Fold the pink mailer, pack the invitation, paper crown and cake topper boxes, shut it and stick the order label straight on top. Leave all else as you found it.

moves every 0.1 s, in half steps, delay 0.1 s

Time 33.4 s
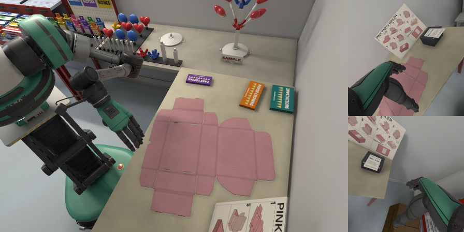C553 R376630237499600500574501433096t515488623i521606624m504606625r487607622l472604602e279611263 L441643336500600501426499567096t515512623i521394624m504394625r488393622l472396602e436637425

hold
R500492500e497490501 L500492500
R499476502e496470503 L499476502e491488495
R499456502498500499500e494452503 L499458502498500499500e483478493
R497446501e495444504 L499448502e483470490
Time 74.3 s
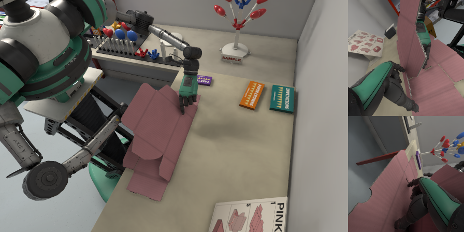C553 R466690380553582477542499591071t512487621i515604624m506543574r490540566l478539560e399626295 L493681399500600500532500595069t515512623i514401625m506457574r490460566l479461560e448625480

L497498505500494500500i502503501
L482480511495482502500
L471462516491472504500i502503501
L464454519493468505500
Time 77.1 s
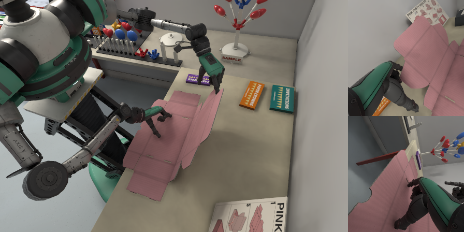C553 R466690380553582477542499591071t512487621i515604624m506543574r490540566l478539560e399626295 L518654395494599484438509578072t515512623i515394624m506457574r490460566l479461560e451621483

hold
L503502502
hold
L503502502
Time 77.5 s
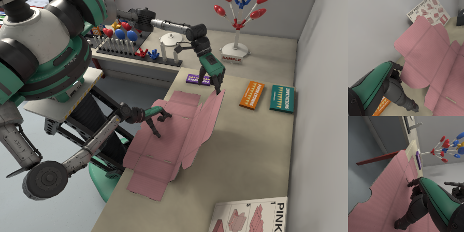C553 R466690380553582477542499591071t512487621i515604624m506543574r490540566l478539560e399626295 L518654395494598484438509578072t515512623i515394624m506457574r490460566l479461560e450621483

L503502502
L503502502
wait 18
Ri509487504
hold
hold
Rt510504501
hold
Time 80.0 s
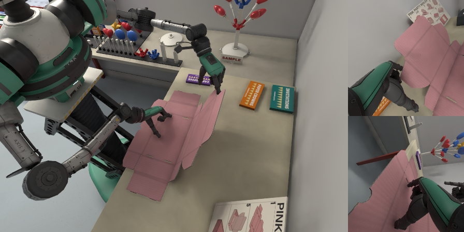C553 R466690380553582477541499591071t512488622i515604624m506543574r490540566l478539560e399626295 L518654395494598484438509578072t515512623i515394624m506457574r490460566l479461560e450620483

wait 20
Ri510487503
hold
hold
Ri510487504
hold
hold
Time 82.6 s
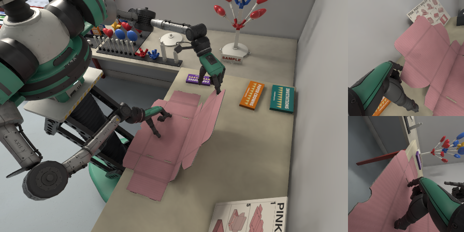C553 R466690380553582477541499591071t512488622i515604624m506543574r490540566l478539560e399626295 L518654395494598484438509578072t515512623i515394624m506457574r490460566l479461560e450620483

hold
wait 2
R497502489 L520502539t500491502i500503501
R496478482 L536504575t500486502i499509502
R493472468i507487503 L535510589496496503500t500485500i499511502
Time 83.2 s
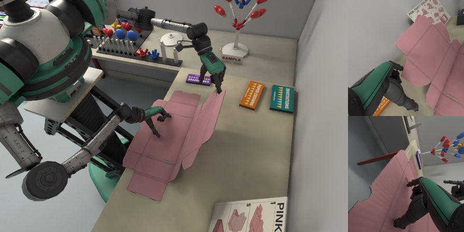C553 R466689379551583477542500591065t520491622i522599626m506543574r490540566l478539560e400624293 L521654402494598484438509578063t515505624i515398625m506457574r490460566l479461560e449619486

R485476453t497498501i503492502 L516518569493492508500t500488495i500512500
R477486439t494497501i494508498 L493528544488486514500t500490489i500511494
R475494431t494497500i492513497 L479540525482482520500t500493490i500510489
R475500431i492511497e455468454 L472548514478480522500t500498495i500505492
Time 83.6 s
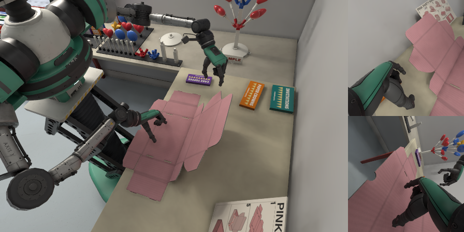C553 R462685368550583476542502591068t516488623i520600626m506543574r490540566l478539560e393619285 L521659412487596475431510571039t515490615i515415620m506457574r490460566l479461560e444618492

R477504434i496506498e455470461 L472550514478480522500t500497494i500503492
R481516448i498502499e462482474 L470550513478480522500t500496495i500501500
R487526463e473494487 L468550512480478523500t501492495i501506501m500500498r500500499l500499499
R492540482 L470554508480478523500t500499500i500501500m500499500r500500501l500499500
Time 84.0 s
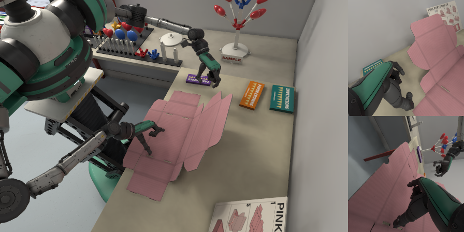C553 R458688357550583476542502591071t515488623i516604624m506543574r490540566l478539560e385614279 L514669414478588458420508559032t515485610i515418616m506457574r490460566l479461559e436621495

R498544492 L475560504479480520500t500497501i501506497m500500499r500500499l500500499
R500532500 L486572492485488514500t500493500i501509496m500500497r500500497l500500497
R500528496i504503500 L494582478493494508500t501490499i502511497l501500497
R503524495t506502501 L498574462t501493498i501507498m500500497r500500497
